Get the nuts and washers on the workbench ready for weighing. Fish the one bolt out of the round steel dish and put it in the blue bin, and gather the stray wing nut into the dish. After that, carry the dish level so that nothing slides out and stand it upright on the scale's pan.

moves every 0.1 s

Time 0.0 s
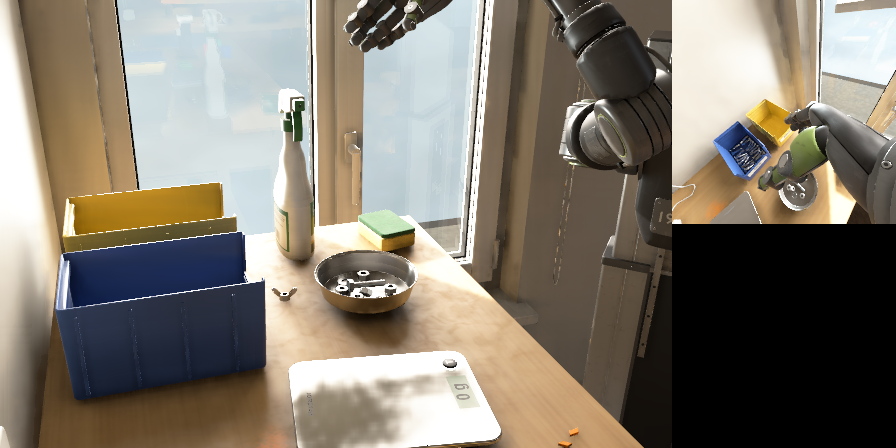C524 R510539484454563438435524572084t516498613i525600610m507602614r489602610l471598591e588561456

R501499500
Ri499500500m500499500
Ri497500500m499483499r499492502l500498501
Ri494500500m499459487r498467499l501481506
Ri494500499m499451466r499446480l502457498
Ri495500499m500467462r500454457l503449477
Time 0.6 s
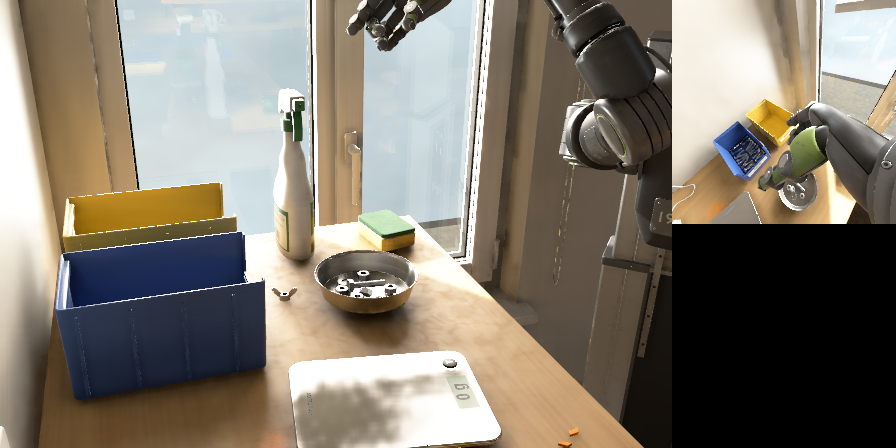C524 R510538484454563438435524572064t516498613i519600609m505556594r487558603l472568595e588561457

Rm500486472r501476456l503465464
Rm501497488r501497471
Rm501498494r500501489l500500486
Rm501499495l500500494
Ri499499501l500500497
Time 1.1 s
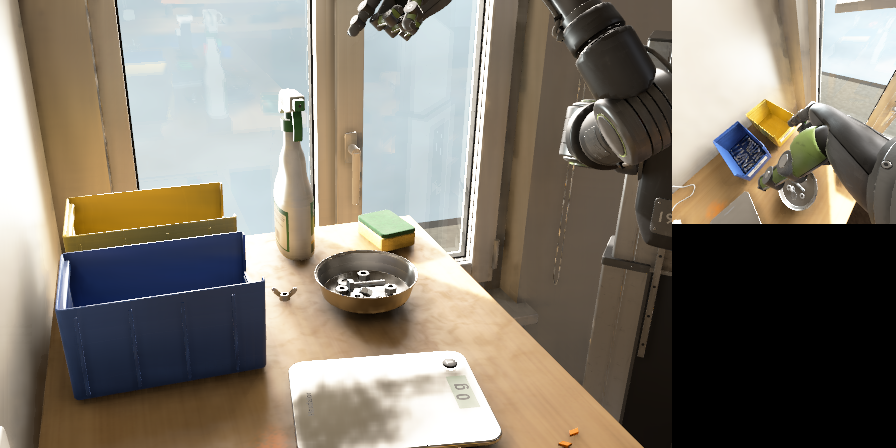C524 R510538484454563438435524572061t516498613i517600609m507549572r488546564l474544560e588561457

R502500499500502499500t500506500i499491498r500500499
R502502499500504498500t500510498i502482489
R502505498499509496500t500512494i502484488
R501508498499514494500t501512489i502489490m500501500
R501509497499518492500t502512486i501491497
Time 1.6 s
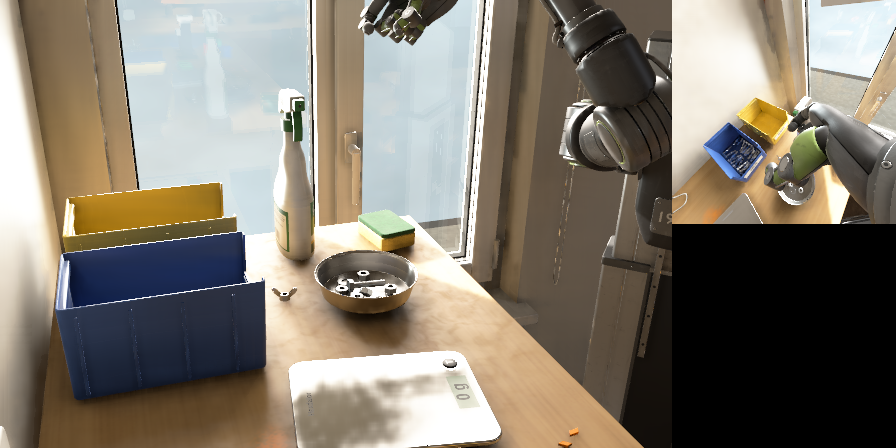C524 R510541483450566443447528580036t517513606i519580598m507550571r488546564l474544558e588563456

R501510497499520491500t502510489i501490500
R501510497498520490500t501510493i501490499
R501510498498521490500t501509497i501495499
R501509498498520490500t500511499i500497499
R501509498498520490500t500502499i500498499l500500499e494500501
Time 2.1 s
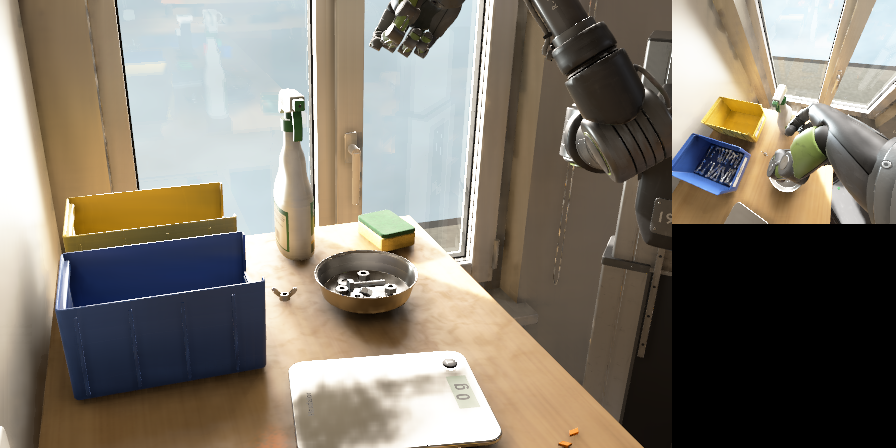C524 R510546483445573459481537591016t519528597i520570597m507550571r488546564l474544558e584566455

R501509498498520491500t501506497i502491497m500499498r500500498l500500498e496496502
R501510498498520491500t500499500i500499500m499500500r501500500l500500499e498492503
R501510498499520491500t500502501r500500501l500500501e499489504
R501510498499520490500t499502502i499504502m500500501r500500501l500500501e501486505
R501510498498519491500t500505498i500496499m500500499r500500499l500501500e500486505
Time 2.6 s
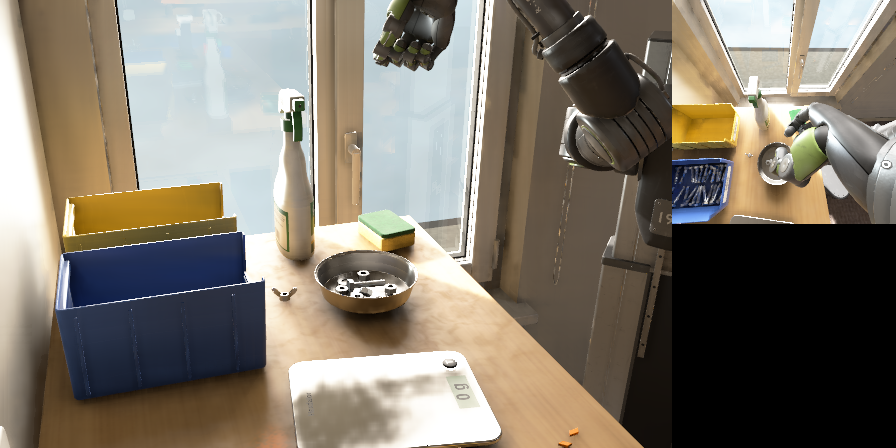C524 R510551482446580476517539590012t518531598i521568597m506550570r488546564l474544558e583563457

R501511498496519492500t500502500i500501501m500500501r500501500l500501500e496488505
R500513498493519493500i500501500e495489506
R500515499491519494500m500500501r500500501e495490506
R501516499490518495500l500499500e498488506
R501516499489519495500e500486507
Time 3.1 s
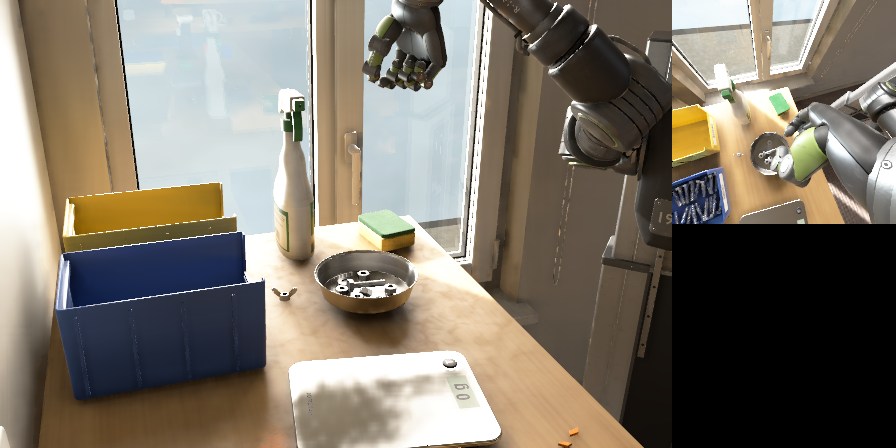C524 R509558482448583482547546575011t519532598i521568597m506550571r488546564l474544558e582558459

R502516499489518495500e501484508
R501516499489518495500e500485508
R501516499489519495500e499486508
R501517499489519495500e497488508
R501517499489519495500e497490507
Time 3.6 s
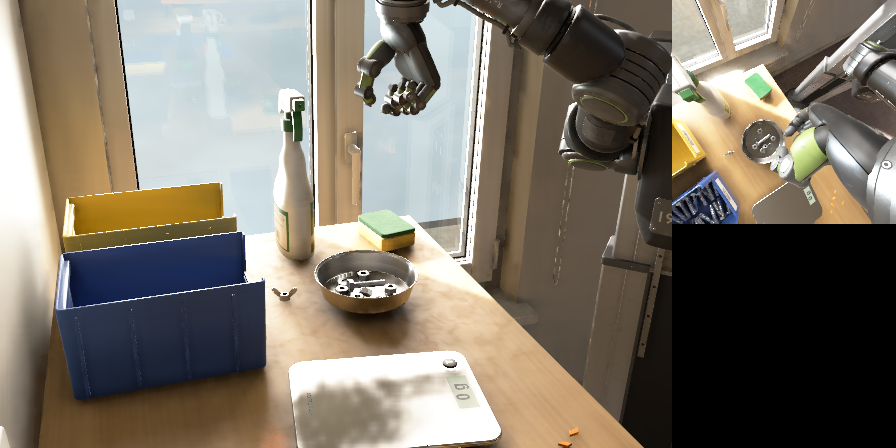C524 R509566481449584482571552548011t519532598i521568597m506550571r488546564l474544558e582551463

R501518500489518495500e496493506
R501517500489519495500e496491507
R501518500489519495500e498489509
R501517499489519495500e500485512
R501518499489518495500e500484513
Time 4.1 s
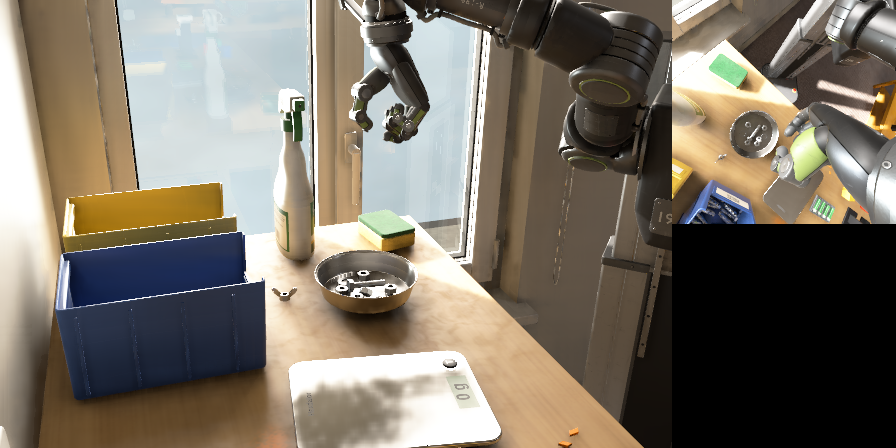C524 R509575481451585483585551514011t519532598i521568597m506550571r488546564l474544558e581546467

R501517500489518495500e500483515
R501517500489519495500e500483516
R501516500489519495500e500483517
R501516499490519495500e500483518
R501516499490519495500e500483520
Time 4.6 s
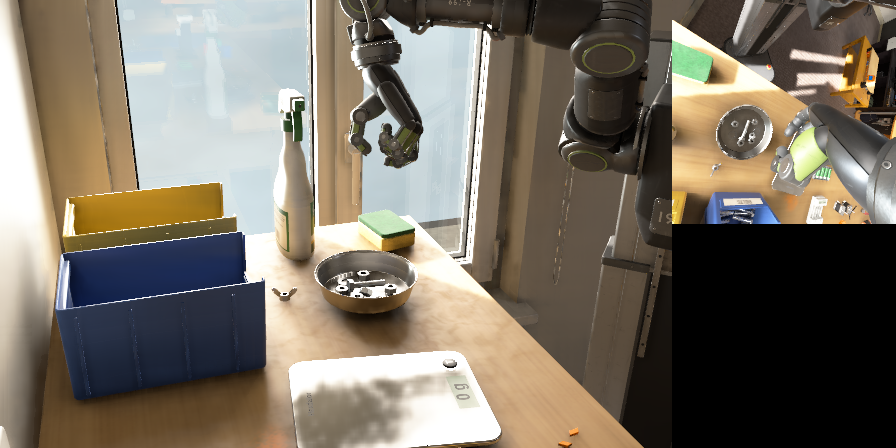C524 R509584480453586483587544479011t519532598i521568597m506550571r488546564l474544558e581538474

R501516499489518495500e499485519
R501520500489518495500e496491513
R500526500489518494500
R500533499489518493500
R500536499488517492500
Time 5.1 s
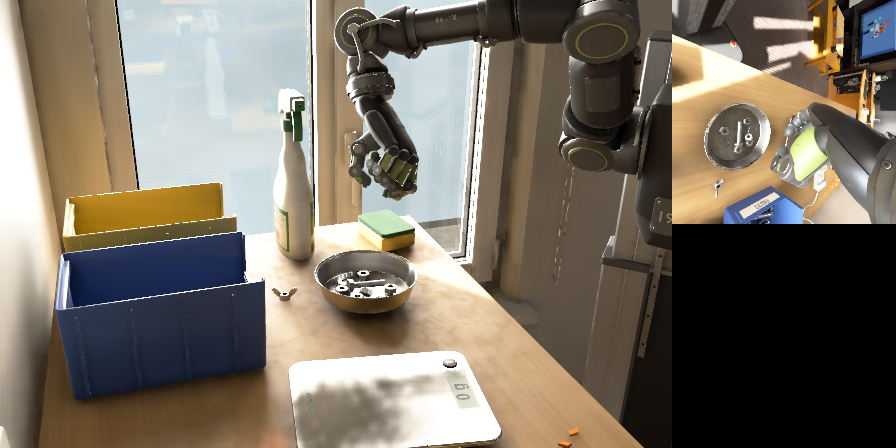C524 R508596480456588481580528447011t519532598i521568597m506550571r488546564l474544558e579535479

R500539500488517492500
R499541501488517492500
R497540501489517492500
R496536500489516493500
R496530500491514494500
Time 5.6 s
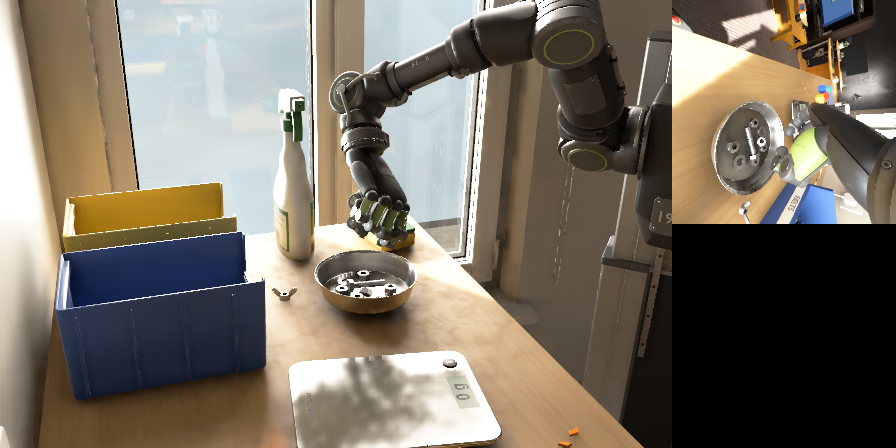C524 R507615480462589475564506424011t519532598i521568597m506550571r488546564l474544558e569537482

R496521501493510496500
R498512501496506497500
R500505500498503499500
hold
hold
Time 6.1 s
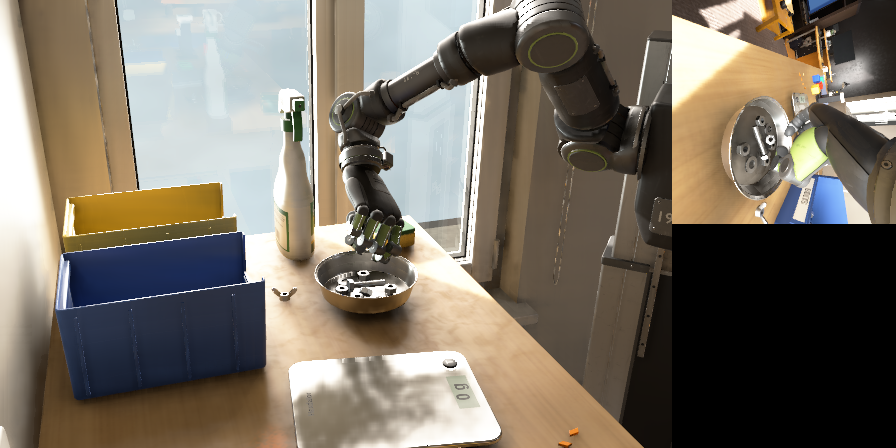C524 R506619480463589474558500419011t519532598i521568597m506550571r488546564l474544558e565539484

hold
hold
hold
R501498500
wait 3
R501504499
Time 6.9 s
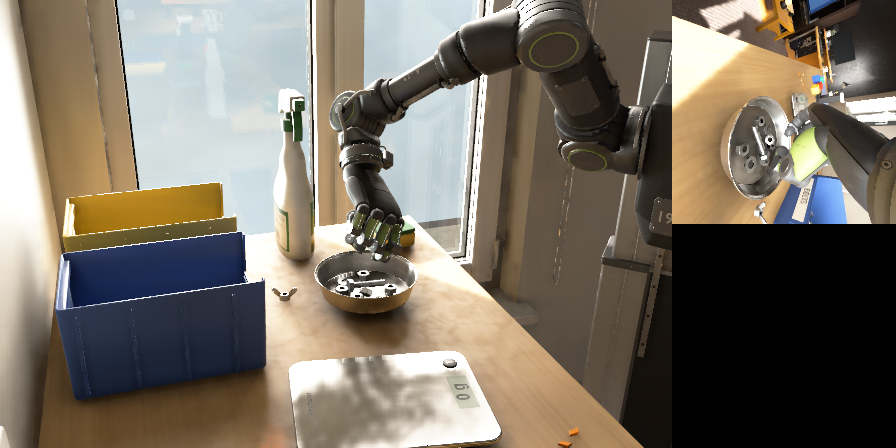C524 R506619480463589474558500419011t519532598i521568597m506550571r488546564l474544558e565539484

R501511499
R501519498
R500523498
R500522499
R501519499
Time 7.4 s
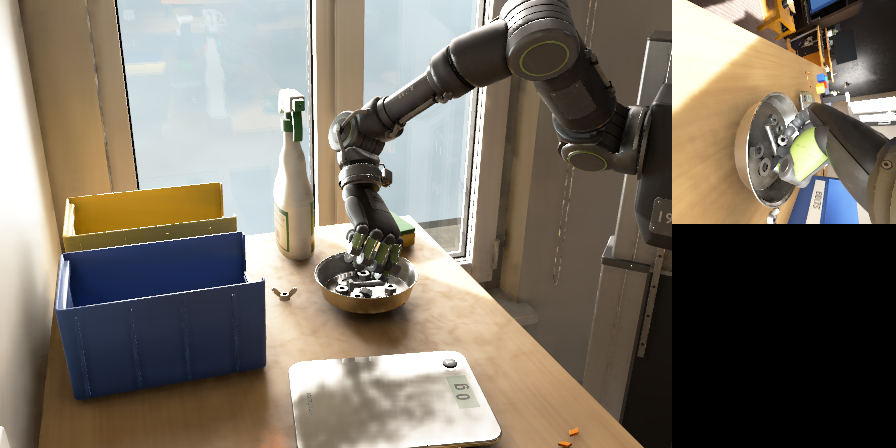C524 R506627479463589474558500419011t519532598i521568597m506550571r488546564l474544558e561542484

R501515500
R502512500
R501507500
hold
hold
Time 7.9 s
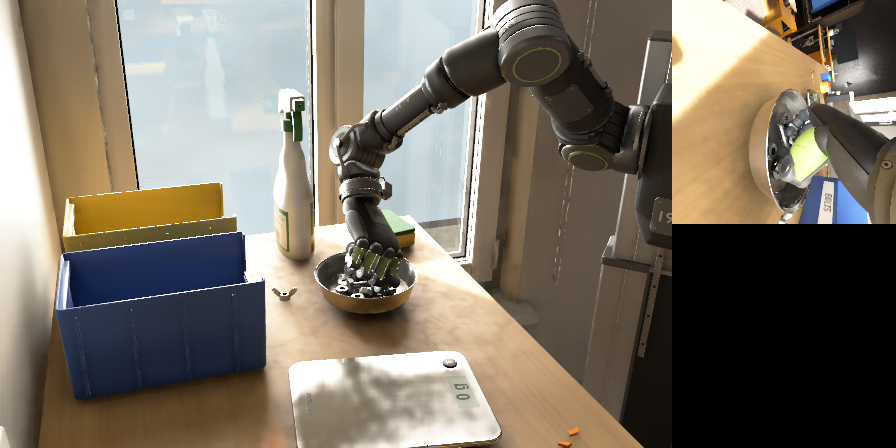C524 R506632479463589473558500419010t518533597i521568597m506550571r488546564l474544558e559544484

Rt500502501i500498501
Rt500504501i500496500
hold
Ri501496500
Ri501496500
Ri501496500
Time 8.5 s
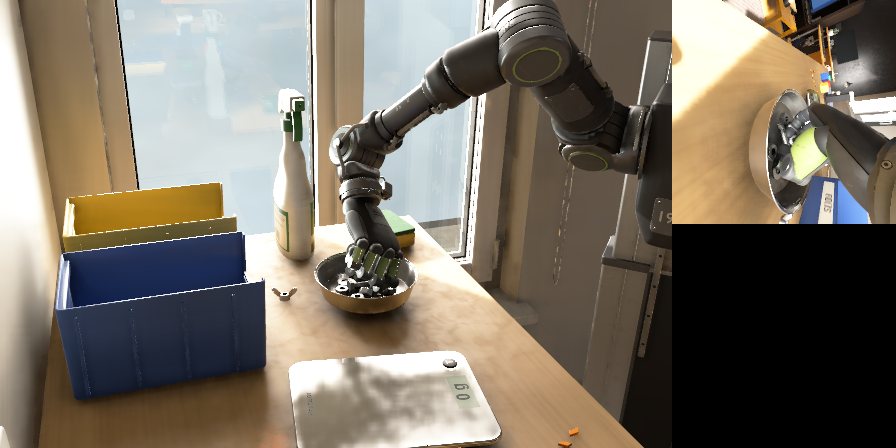C524 R506632479463589473558500419004t517536597i521564596m506550571r488546564l474544558e559544484

Rt501496501i500496500
Ri500496499
Ri500496499
Ri501496499
Rt501501500i500499500
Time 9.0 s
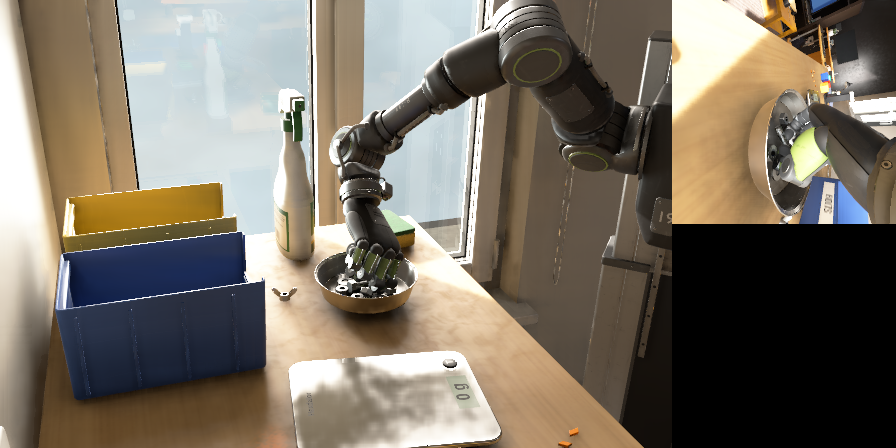C524 R506632479463589473558500419004t517535596i522559596m506550571r488546564l474544558e559544484

Rt501503499i500498499m500500498r500500498l500501499
Rt502505498i501497498m500499497l501500498
Rr500500497
Rt502506498i501496498m500500497l501500498
Rm500500497r500500498l500500498
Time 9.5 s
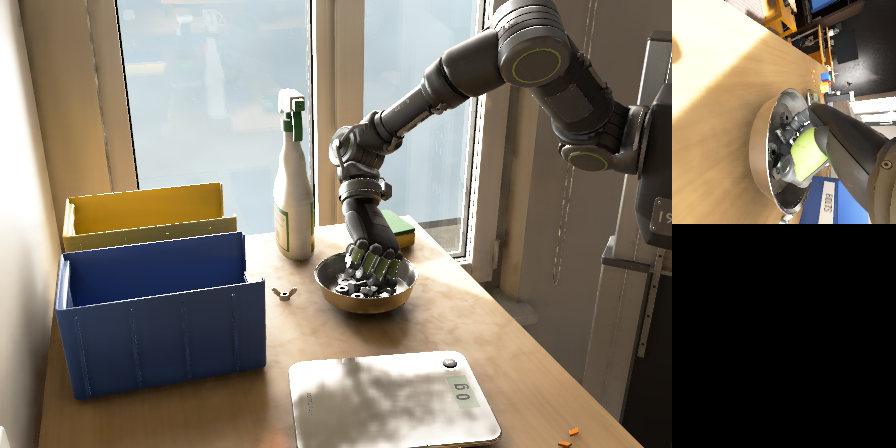C524 R506632479463589473558500419002t518536596i523559595m506549568r488546561l475544556e559544484

Rr500500498l500500498
Rm500500497r500500498l500500498
R501500500
R501498500i500495498m500500498r500500498l500500498
R501493500m500500498r500500498
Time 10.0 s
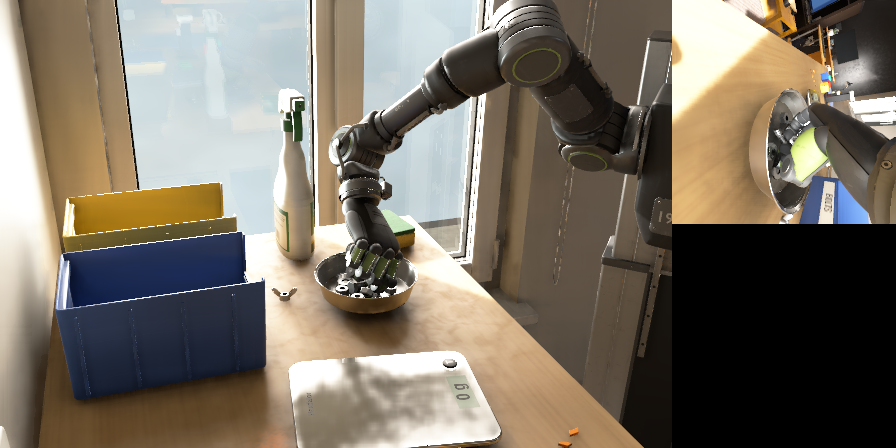C524 R506632479463589474558500419001t518537596i522559596m506550564r488546558l475544553e559544484

R501488500
R501481500t501504499i500497499m500500498r500500498l500501499
R501477500t501502499i500498499m500501499r500501499
R501477500m500501501l500501500
R501482500m500500502r500501501l500500501
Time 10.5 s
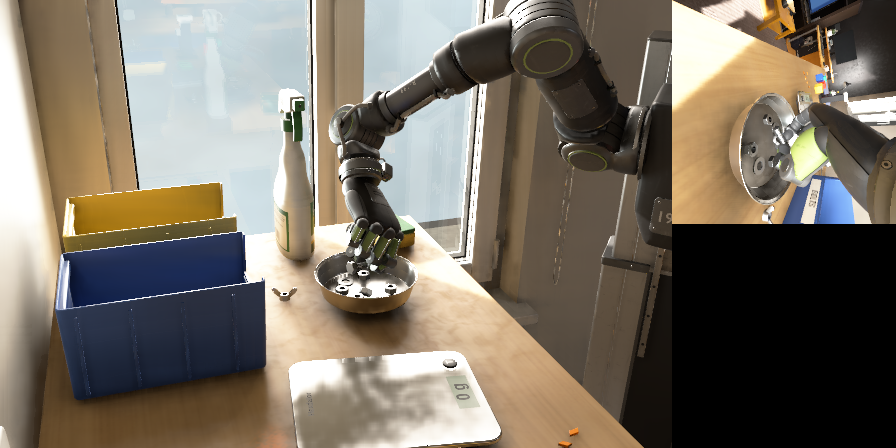C524 R506623480463589474558500419002t518536597i522559596m506550562r488547557l475545552e563541484

R501489499
hold
R501498500
hold
hold
R500497499498503499500
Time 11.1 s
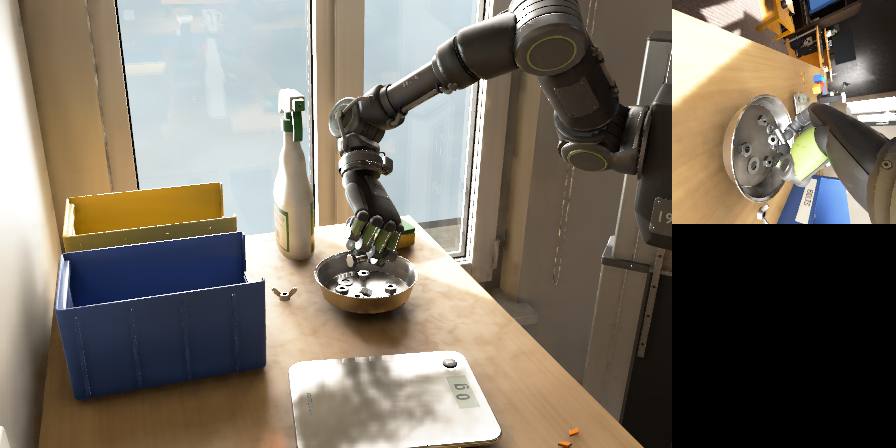C524 R506621479463589474558500419002t518536597i522559596m506550564r488547558l474545553e564540484

R498494497497506499500
R497490496495511498500
R496487494493515497500
R494486493491518496500
R493487491491518496500
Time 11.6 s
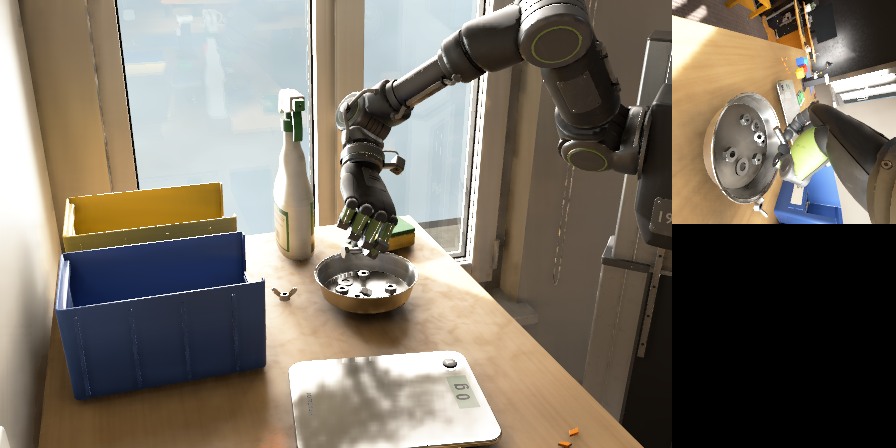C524 R503616477462588472539489409002t518536597i522559596m506550564r488547558l474545553e566538485

R491488490491519496500
R491488489491519496500
R490489488491519496500
R489489487491519496500
R487491485491519495500
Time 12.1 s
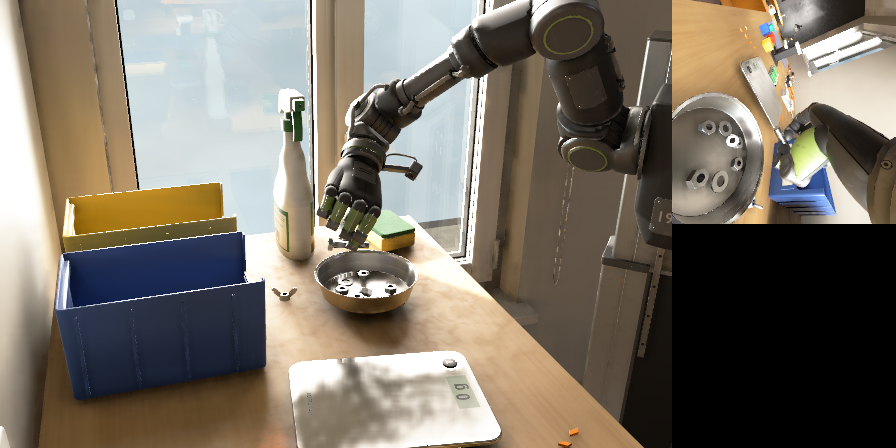C524 R498612472459587472508473404002t518536597i522559596m506550564r488547558l474545553e569535486

R486491484491519496500
R485492483491519496500t500504498l500500501
R485493483491519496500i500497499
R485494483491520496500t500505497m500500499r500500499l500501499
R486494484491520496500i501496498m500501498r500500498
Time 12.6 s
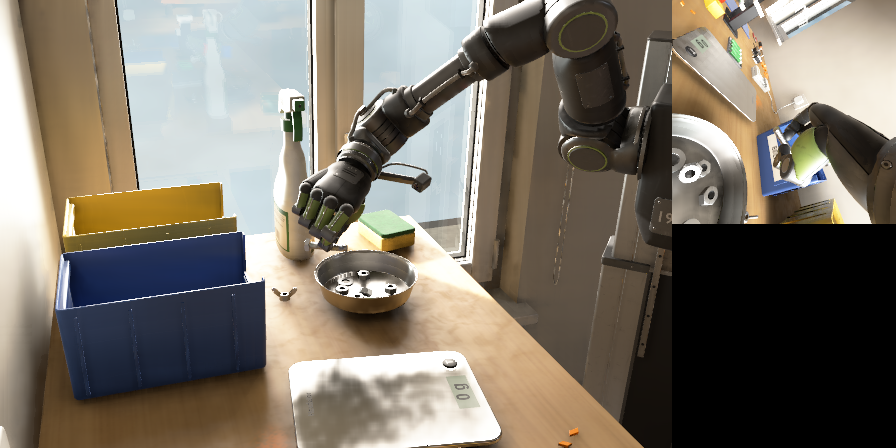C524 R490609464457586473476460411002t518536597i522559596m506550563r488547557l474545553e572534485

R486495484491519496500t501506497
R486495485491519496500i501495497l500500499
R485495486491519496500t502507497m500500499
R485496487491519497500
R485496487492519497500
